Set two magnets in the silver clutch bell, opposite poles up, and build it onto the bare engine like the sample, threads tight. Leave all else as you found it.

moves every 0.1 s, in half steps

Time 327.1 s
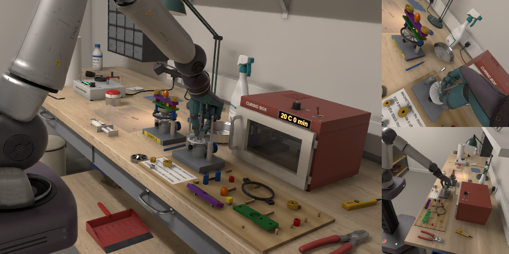C518 R513594513500600500549500587017t515532624i523563625m505563626r491541557l479540552e456491433

hold
hold
Rr500502499l500501499
hold
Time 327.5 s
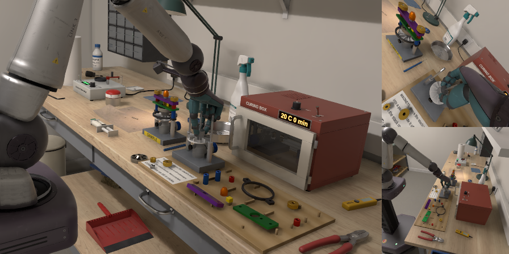C518 R514594513500600500553500585017t515532624i523563625m505563625r490543556l478542551e455490434

hold
Rt501513496i499493498m500493497
Rt500499500i500499500m500499500r500499500l500500501
Rt500498500i500502500m500502500
Rt500496500i500504500m500504500
R500500497t500493500i500507500m500506500r500499502l501499502
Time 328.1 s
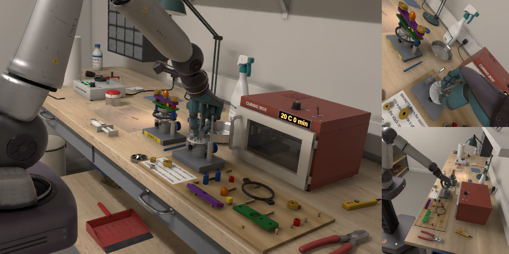C518 R513594513500600500553500585024t515528624i524567625m505567626r490542556l478542552e455490434

Ri500507499m501506499r500497503l500499503
Ri500503500m501503500r500499506l501498505
Rl500499503
R499498499500492500500m500499500r500499503
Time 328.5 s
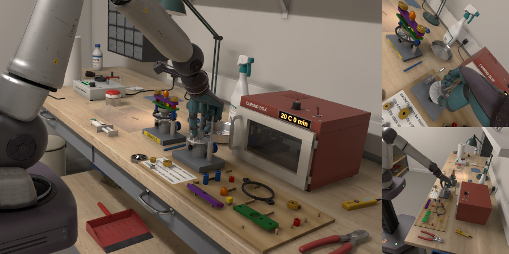C518 R514595513500600500553500585034t515523624i524572625m506572626r490540562l478540556e455490434

R500498497500478500500i500499500r500500502l500500502
R500500497500458500500r500500502
R501498496501442499500r500500502
R501496496503434500500r500500502l501500501e570522461
